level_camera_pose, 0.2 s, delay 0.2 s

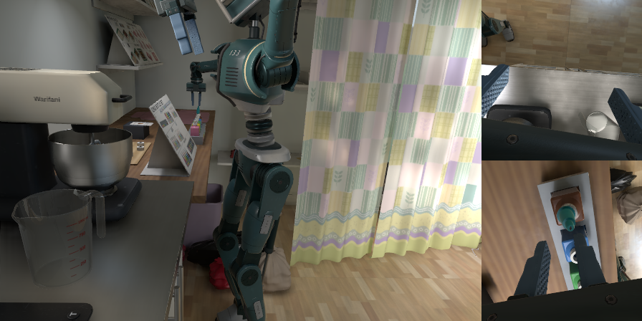R -250 299 2065, 0 100 0, 100 0 5, 27. L -102 -5 769, 32 95 -3, -8 0 -100, 110. Base. Camera 1321, 1 30 96, 100 -5 0
R437575766500600500600500505027 L474499442532595497492500400110 B500500500

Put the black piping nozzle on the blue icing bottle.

R425573746500600500600500505027
